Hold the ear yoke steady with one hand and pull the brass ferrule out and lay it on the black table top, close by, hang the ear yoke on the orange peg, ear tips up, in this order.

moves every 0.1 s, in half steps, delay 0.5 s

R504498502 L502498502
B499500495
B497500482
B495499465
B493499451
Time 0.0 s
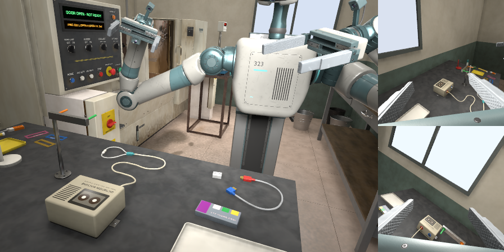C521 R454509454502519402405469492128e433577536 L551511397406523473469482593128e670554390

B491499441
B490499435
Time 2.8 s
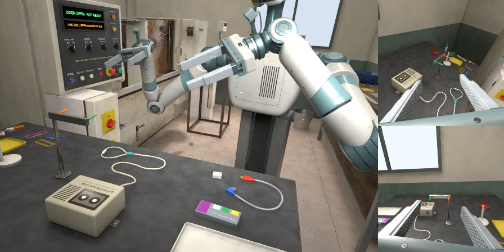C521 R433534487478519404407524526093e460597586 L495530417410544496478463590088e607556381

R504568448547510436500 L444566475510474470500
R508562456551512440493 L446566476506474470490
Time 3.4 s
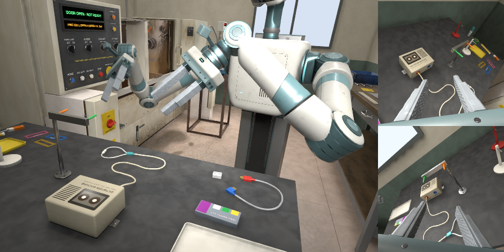C521 R430558466497551414438567542068e449587581 L478549411427567486449460576059e589554387

R518530482554510460494e469476382 L458558476500476476495
R522530480558510461500e469458388 L462564474498474476500
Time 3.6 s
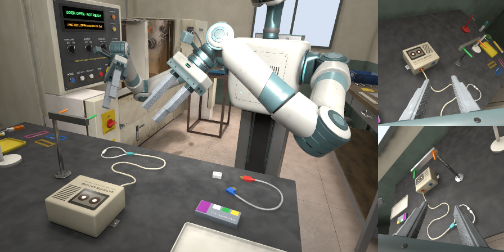C521 R430564462505564423453569555061e442578578 L473555408436574482439464571049e582552389

R528538482562512463496e471442402 L470572470496472476500e440478547
R536554486564516465500e477444416 L480576466494472476500e448470542
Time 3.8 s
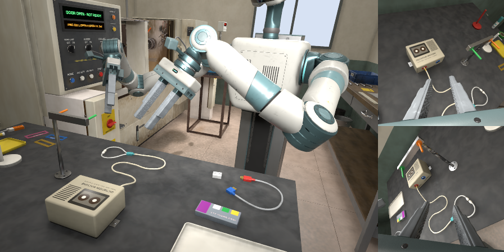C521 R431568460511572431462567564054e436570573 L470559407442578479433467567040e576550392

R542572490560520473500e485454434 L488576464492474478500e454474540
R546588496552524482500e492474456 L494570464492476480500
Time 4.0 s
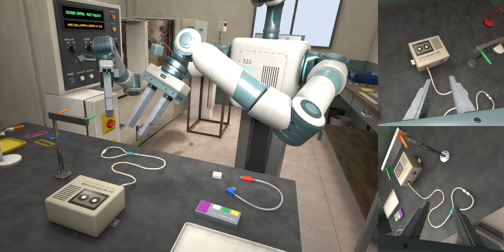C521 R432572458522582446476558578048e432567564 L464566404452584475424474560035e570548396

R544588500540524492500e500498470 L498558470494482484500
R536572504528520498500 L500542480496486488500
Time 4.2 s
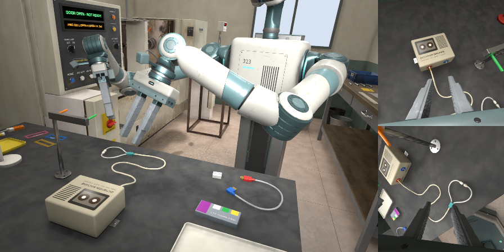C521 R434575456531587462485544588044e429564554 L461572402461587471417481553035e564547400

R526548504518512500500 L502528488496492494500
R516524502
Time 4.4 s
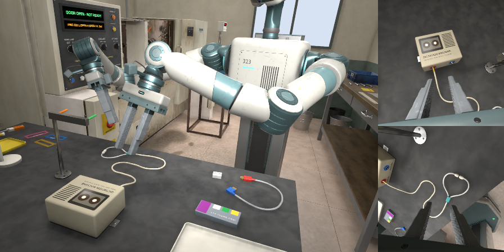C521 R437581454539589478493527596044e427558546 L459579398471590467412488546035e559544404

L504504498498498500500
hold
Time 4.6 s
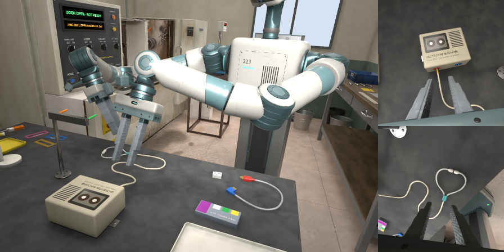C521 R441589454543590489501511599044e426555541 L458586395479591463408495539035e555543407

hold
hold
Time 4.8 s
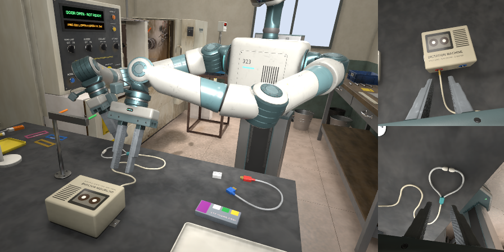C521 R444596454542590495507503600044e426556540 L458589393484591461407499536035e553543410

hold
hold
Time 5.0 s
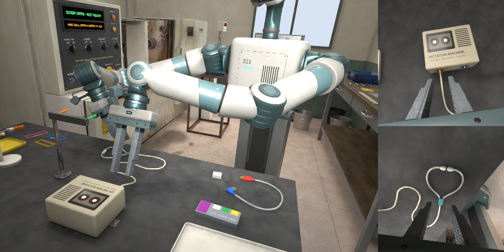C521 R445597454542590496508500600044e427557539 L458591393485591460406500535035e552543411

R504496500 L504496502
R506494502
hold
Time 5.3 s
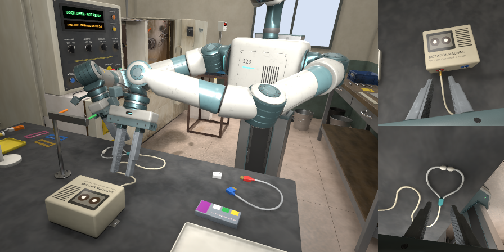C521 R445598454542591496508500600044e427557539 L458591393485591460406500534035e552543411

L504496500
R502498500
hold
R502500500500500500493 L504498500500500500494
R510512500 L502512496
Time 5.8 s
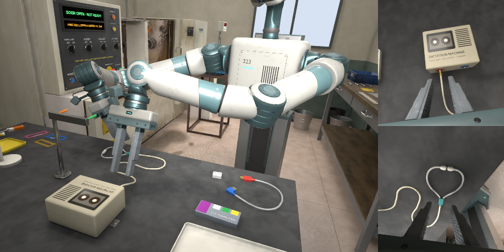C521 R445598454542591496508500600044e427557539 L458591393485591460406500534035e552543411

R516528498502502502490 L498528488502500500493
R522540496 L496540482
R520540496500502500497 L494540482500500500497
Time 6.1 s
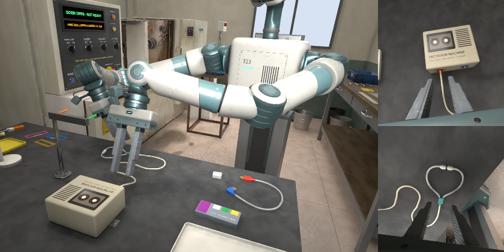C521 R446597454542591496508500600044e427557539 L458591393485591460406500534035e552543411

R520536498500500500500 L496536484
R518532500 L498532486
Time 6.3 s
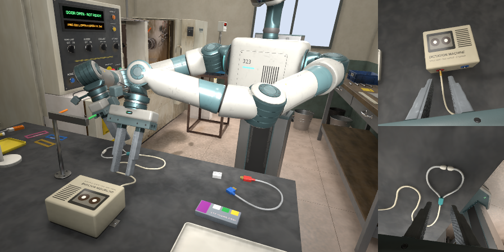C521 R445597454542591496508500600043e427557539 L458591393485591460406500534034e552543411

R514520500 L500520490
R508510498 L502510494
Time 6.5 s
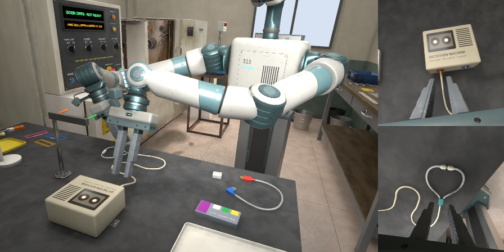C521 R447600454542591496509500600033e427558539 L458593392486591460406500534027e552544411

hold
hold
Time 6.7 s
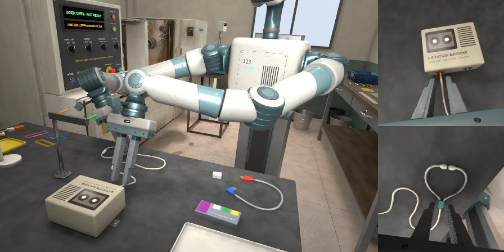C521 R448604454542591497509500600030e428560539 L457597390486591461406500534024e551545412

R504498502500500500471 L504496502500500502476
hold
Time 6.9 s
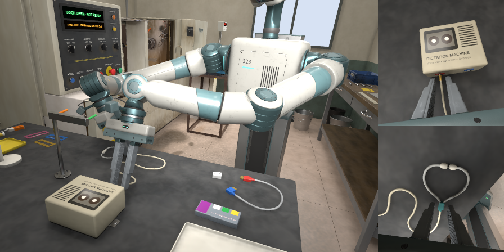C521 R449606454542591497509499600030e428561539 L456599389486591461406500534024e551547413

hold
L504498500
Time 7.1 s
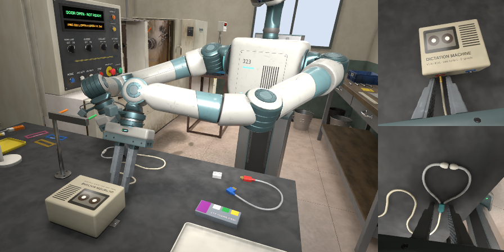C521 R450608453542591497509499600029e428562539 L456601388486591460406500534024e551547413

hold
R502498500
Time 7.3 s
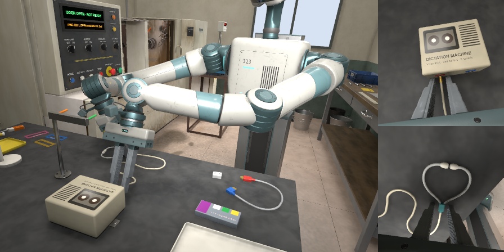C521 R450608453542591497509499600029e428562539 L456602388486591460406500534024e551547413

hold
hold
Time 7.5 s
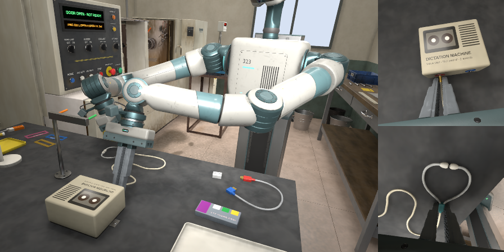C521 R450608453542591497509499600013e428562539 L456601388485591461406500535006e551548413

L506498508
L510498518
L514498526
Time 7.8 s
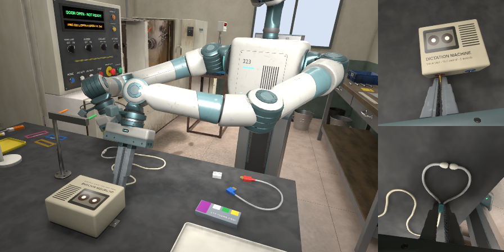C521 R450608454542591497509499600013e428562539 L456601388485591461406500534006e551548413

L516498530
L514498526
L510498524
L508498516
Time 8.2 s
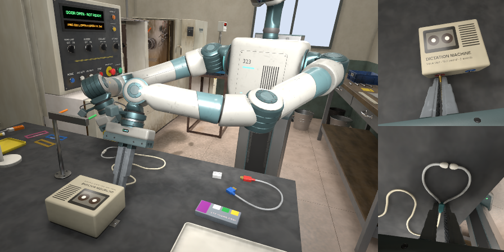C521 R450608454542591497509499600013e428562539 L456602388485591460406499534006e552548413

hold
hold
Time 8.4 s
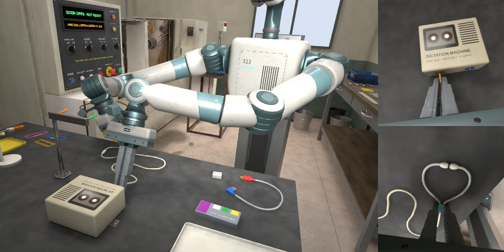C521 R450608453542591497509499600013e428562539 L457602390485590460406499534006e552548412

hold
L508506516512500494500
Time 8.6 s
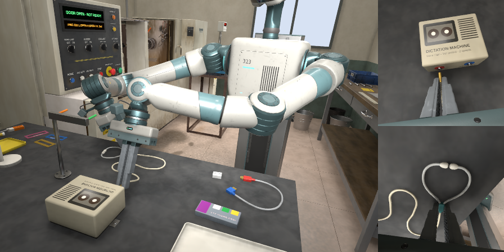C521 R450608453542591497509499600013e428562539 L458602393485591460406499534006e553549412

L512516530524502490500
L512524534528500490500
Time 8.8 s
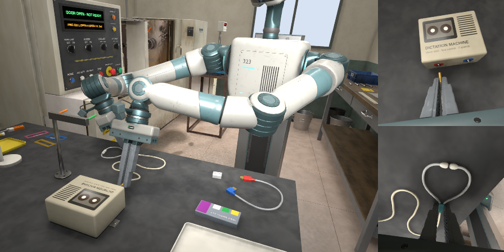C521 R450608453542591497509499600013e428562539 L458602394485591460406500534006e553550412

L512526526522500492500
L510524516
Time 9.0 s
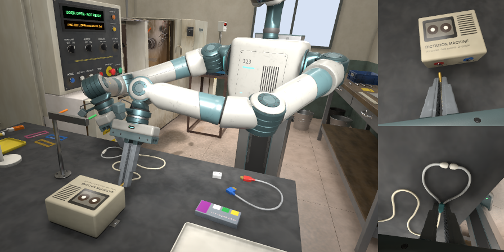C521 R450608453542591497509499600013e428562539 L459602394485591460406500534006e553550412

L506520506
L504512502502500500500
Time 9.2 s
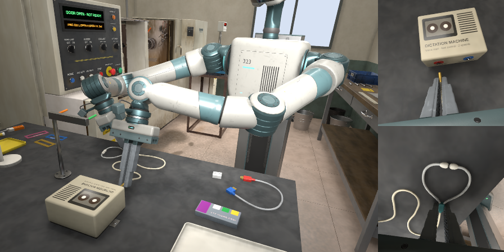C521 R450608453542591497509499600013e428562539 L459602396487592464406500534006e553550412

L504506500502500500524
hold
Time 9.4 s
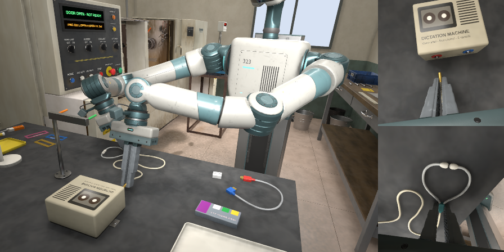C521 R450608453542591497509499600013e428562539 L460605399490596472406500534006e552550413

hold
hold
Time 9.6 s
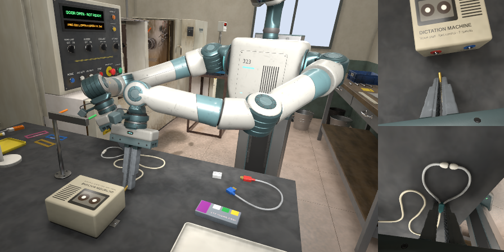C521 R450608453542591497509499600013e428562539 L460607400491596475406500534006e551551414

L502496502
hold
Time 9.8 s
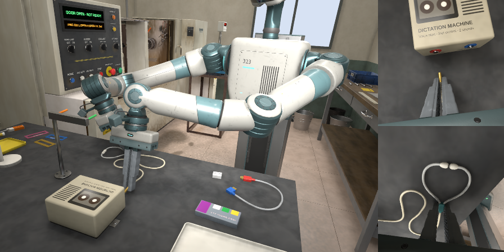C521 R450608453542591497509499600013e428562539 L460608400491597476406500534010e551552414

hold
hold
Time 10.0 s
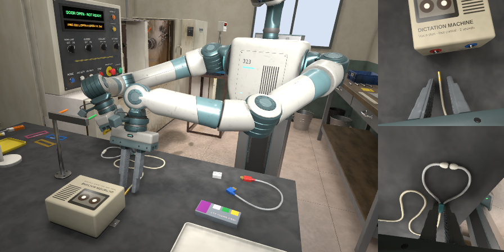C521 R450608453542591497509499600013e428562539 L460609400491597476406500534030e551552414

L504482502
R502496502498500502500 L506464506498500500503
R502480500496496506500 L512438512
R500462500492490512500 L522422518496500502504
R494444498488482520500 L542414526492500504500e526454458
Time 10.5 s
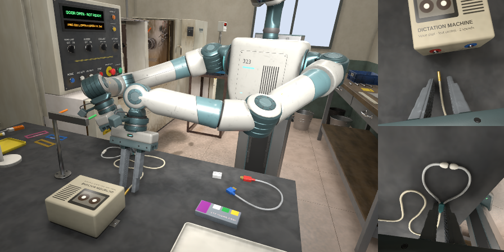C521 R450608453542591497509499600013e428562539 L460609400491597476406500534030e551552414

R488440498484476526500 L560418533490500504506e541442444
R478446496482474530500 L574422537486500504500e545422440
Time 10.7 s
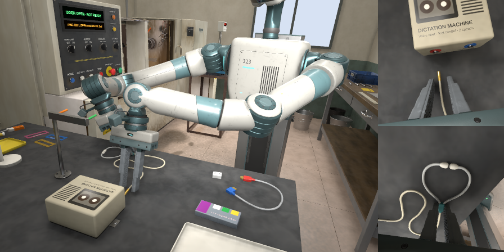C521 R450608453542591497509499600013e428562539 L460607400491597476406500534032e551551414

R472460496482474530500 L578426539486500504505e547406444
R466472496482474530500 L576432539488500504500e540396454
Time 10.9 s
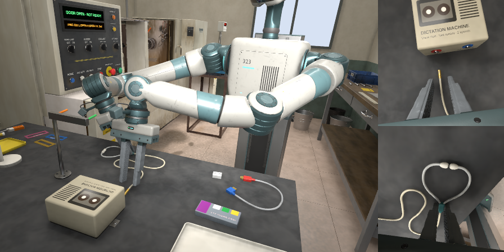C521 R450607453540591496508501600013e428562540 L461602401491597475406500534037e552549413

R464478496480474530500 L572438535490500502500e534396468
R464478496480474532500 L558450527492500500500e526420480
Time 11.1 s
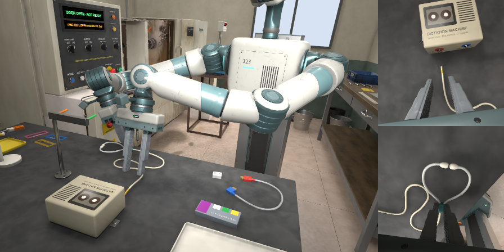C521 R449602453534594494501506600013e427560540 L465594404489596473406499535043e554546410

R464480496480474532500 L542464520494500500500e516444490
R464478496480474532500 L524480512e508468496
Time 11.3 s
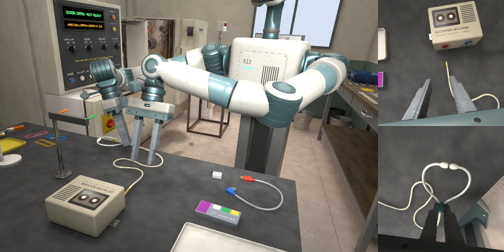C521 R447597453526596491492511599013e427557540 L471587407488594468406499535048e558540404

R464480494480474530500 L512492506500500500503
R466478494482474530500
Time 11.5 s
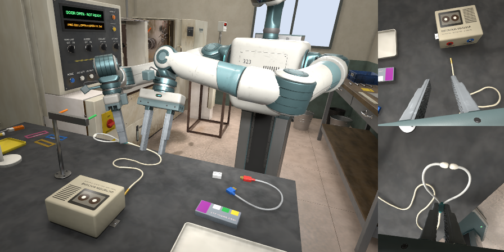C521 R444595452518598488483516597013e426555541 L477581410486592464406499535048e562531399

R466478494482474530500
R466478494480474530500
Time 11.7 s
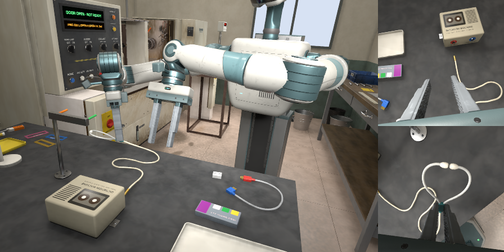C521 R441594452510598482473520594013e426554544 L482577413485591461406500535048e565522397

R466476494480474530500
R466476494480474530500
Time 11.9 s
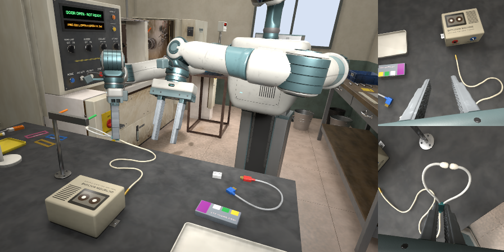C521 R437592451502597477464522590013e425552547 L484576414485591460406500535048e566519396

R466476494480474530500
R468476494480474530500 L502498500
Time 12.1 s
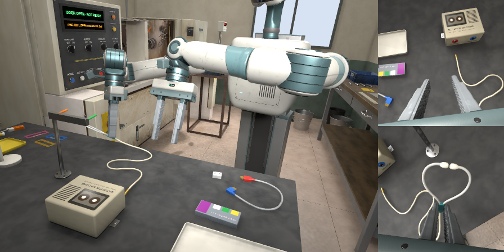C521 R434590451496596471454524586013e425551550 L484576414485591461406500535051e567518396

R468474494480474530500
R468474494480474530500
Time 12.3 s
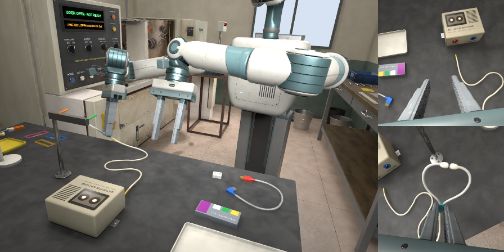C521 R430588450489593465445524580013e425550553 L484576414485591461406500535051e567518396

R468474492480474532500
R470474490480476532500
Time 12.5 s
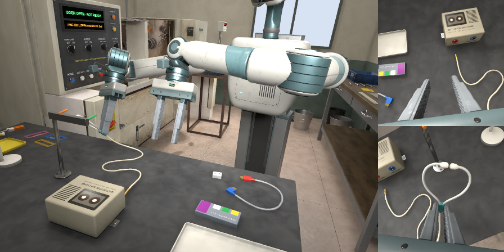C521 R427586449484589458437523574013e425549557 L484576414485591461406500535051e567518396

R472476486480474532500
R474480476482474530500
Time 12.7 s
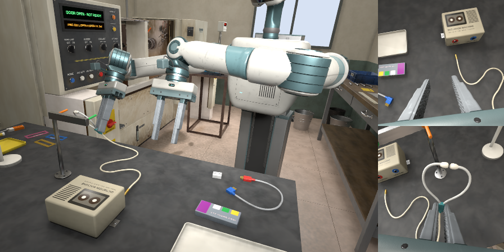C521 R424585449480585451429522567013e426548562 L484576414485591461406500535051e567518396

R476482464482474530500
R482488456482476528500
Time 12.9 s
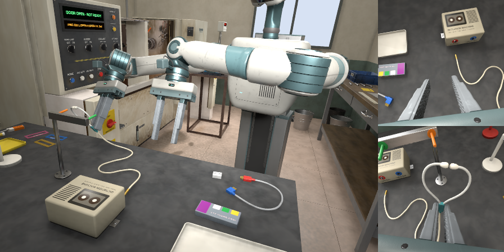C521 R421582448476580444422519560013e427546567 L484576414485591461406500535051e567518396

R486492458484480524500
R494494472
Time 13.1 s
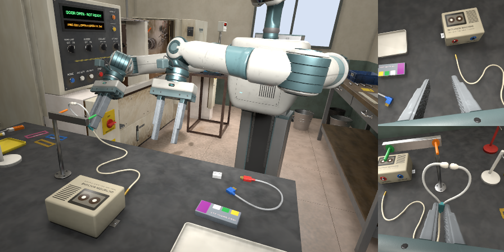C521 R418580447473573438416514552013e427545571 L484576414485591461406500535051e567518396

hold
R502496496498498502500
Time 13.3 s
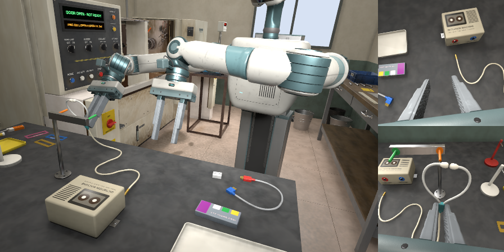C521 R415579445472567431411509544013e428544575 L484575414485591461406500535051e567518396

hold
hold
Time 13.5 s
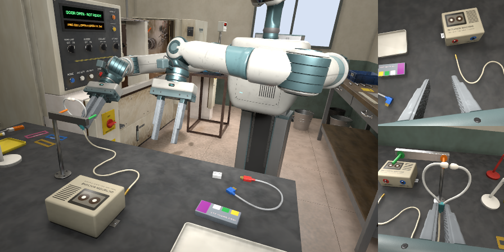C521 R413578440472561426407503537013e428545575 L484576414485591461406500535051e567518396

R496502484
R488506466500500502500
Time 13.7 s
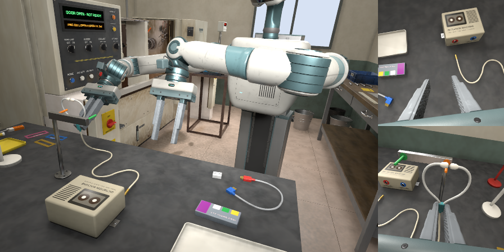C521 R412578438473558423406500534013e428546575 L484576414485591461406500535051e567518396

R482510448500498502500
R481512444
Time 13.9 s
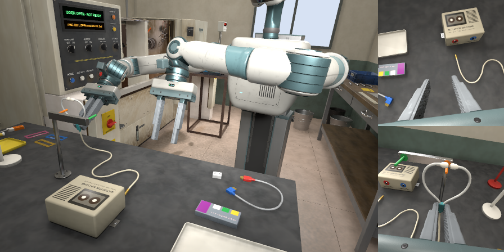C521 R412578438473557423406500533013e428546574 L484576414485591461406500535051e567518396

R486512456498498502500
R494514474e498514474
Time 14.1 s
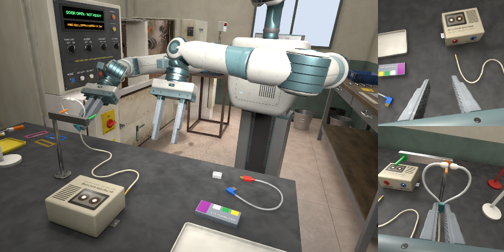C521 R412578438473557423406500533013e428546575 L484576414485591461406500535051e567518396

R498514492
R502514500
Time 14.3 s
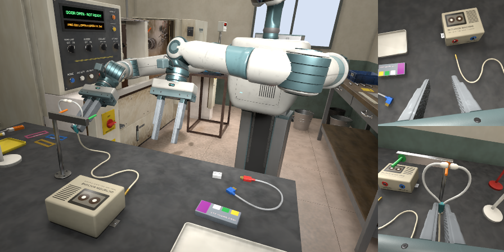C521 R411579434473557423406500533013e428548572 L484575414485591461406500535051e567518396

R504512502
hold
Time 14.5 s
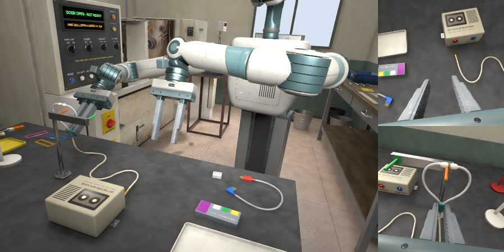C521 R409580429473557422405500532013e427551567 L484576414485591461406500535051e567518396

hold
R504502502502500500535
